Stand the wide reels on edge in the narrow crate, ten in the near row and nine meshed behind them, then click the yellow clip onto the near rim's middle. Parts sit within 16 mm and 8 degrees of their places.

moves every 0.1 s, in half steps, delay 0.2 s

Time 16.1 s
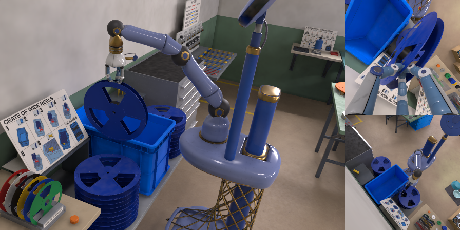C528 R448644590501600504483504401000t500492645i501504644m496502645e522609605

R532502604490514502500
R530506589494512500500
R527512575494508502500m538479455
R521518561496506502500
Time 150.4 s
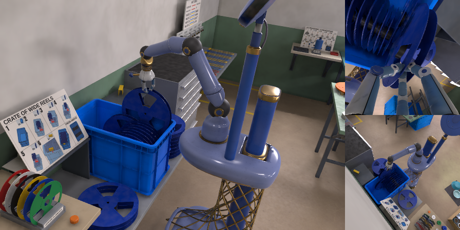C528 R481694676506598516535483592000t500492644i505503645m496503645e533602614

R502598499
R502598499
R502596499
R502596499
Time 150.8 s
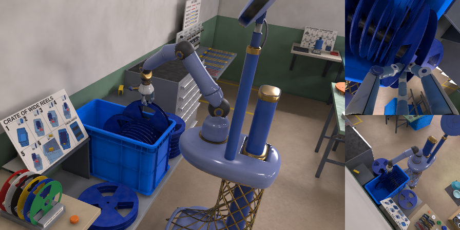C528 R481715676506598516535483592000t500492644i505503645m496503645e525608616

R502584499
R502568499
R501550497
R502538499
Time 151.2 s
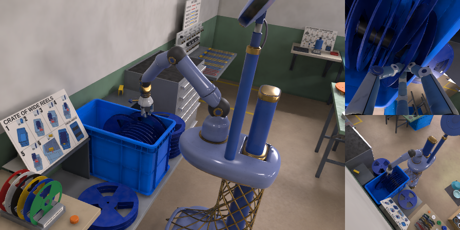C528 R482735676506598516535483592000t500492644i505503645m496503645e517616620

R502526499
R500516500
R500506500
hold
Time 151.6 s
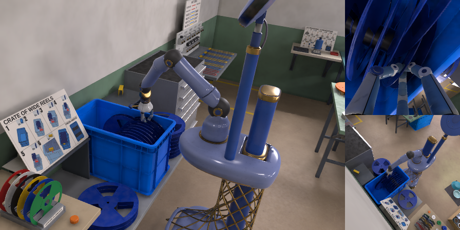C528 R482742676506598516535483592000t500492644i505503645m496503645e513621622

hold
R499504498t500517489i477486481m524486480
Rt500499500i499500500m501500500
Ri501500500m499500500
R502502499t500499500i501500500m499500500
R502492499t500498500i501500499m499500499
R497478499t500497500i501500499m499500499
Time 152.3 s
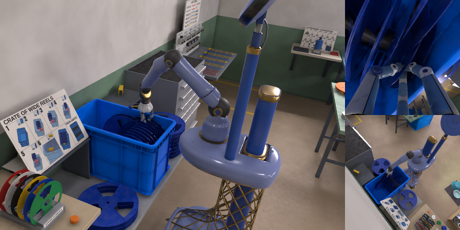C528 R482743676505599516535483592001t500491644i506505646m494505647e513621623

R481448501501500502500t500492500i507503499m492504499
R459428506502502506500t500490501i507503500m492503500
R435444516505502511500t500493502
R416472526508500518500t500499502
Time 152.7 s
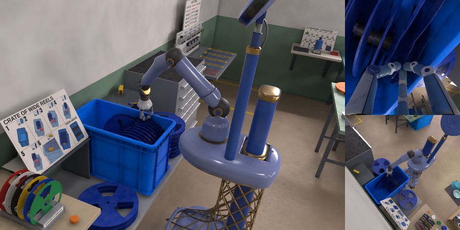C528 R480737676505599516535483592006t500487645i509506645m492506646e515619621

R405492531509500522500t500502501i502501501
R403498533511500526500
R403500533511500526500
R403500532511502526500
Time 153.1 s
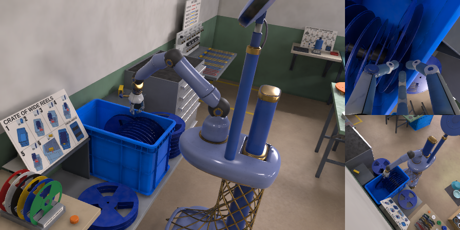C528 R461730681492597522538483591019t500482647i515509646m485509646e514620621

R403502532511502526500
R403504533511500526500
R404514535509500522500
R408530534506500519500
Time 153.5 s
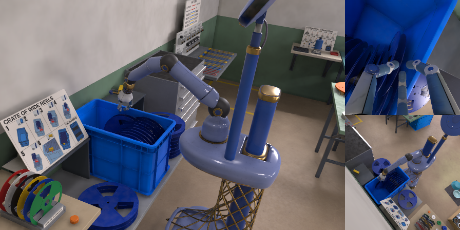C528 R440730688476593528542483589019t500482647i515509646m485509646e508628624

R420552531
R435566527
R459566517502500504500
R483554507
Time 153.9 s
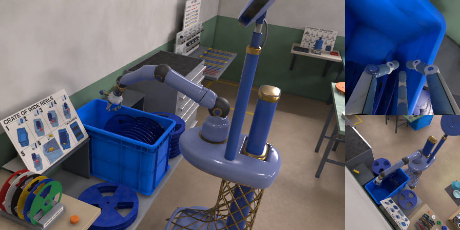C528 R424735694468589531543485589019t500482647i515509646m485509646e502644629

R517524495499500498500
R543494484497498493500
R568476472495498487500
R585472465493500483500
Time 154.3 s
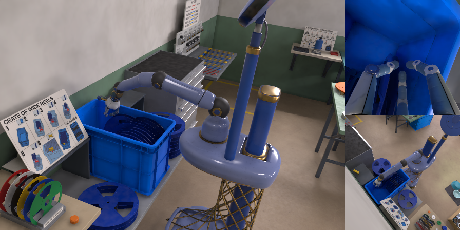C528 R421746696469590531543484589019t500482647i515509646m485509646e499655632

R599472461492500480500
R608474457493500477500
R614478457492500475500
R612484456490500476500
